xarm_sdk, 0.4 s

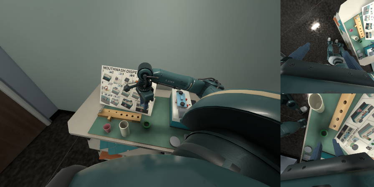R 374 -266 216, -1 0 -100, 98 -19 -1, 35. L 392 278 620, 0 0 -100, 0 -100 0, 110. Base. Head -35 42. Camera 98 -48 619, 61 -43 -67, -57 -82 0
right.set_servo_cartesian([374.0, -266.0, 215.5, -179.6, -0.1, 79.3])
right.set_gripper_position(272)
left.set_servo_cartesian([392.4, 277.9, 620.2, -179.9, -0.1, 0.0])
left.set_gripper_position(850)
base.move(0.0, 0.0, 0.0)
head.move(-35.0, 42.0)

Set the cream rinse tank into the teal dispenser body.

right.set_servo_cartesian([381.7, -175.4, 210.5, -179.5, -0.6, 96.1])
left.set_servo_cartesian([392.4, 278.0, 620.1, -180.0, -0.1, 0.0])
base.move(0.1, 0.0, 0.0)
head.move(-34.9, 42.0)
